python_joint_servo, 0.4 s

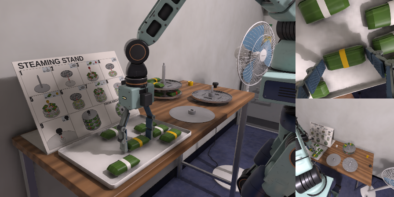R joints -49 53 -3 91 4 36 54, 400 394 26, 0 0 -100, -18 -98 0, 98. Torso joints 403. Base. Camera 11 917 379, 53 -79 -31, -83 -56 1
arm.servo_j([-0.858, 0.920, -0.058, 1.592, 0.078, 0.634, 0.944])
arm.gripper.move(0.098)
torso.move(0.403)
base.move(0.000, 0.000, 0.000)

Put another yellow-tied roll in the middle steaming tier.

arm.servo_j([-0.858, 0.920, -0.057, 1.592, 0.078, 0.632, 0.944])
arm.gripper.move(0.086)
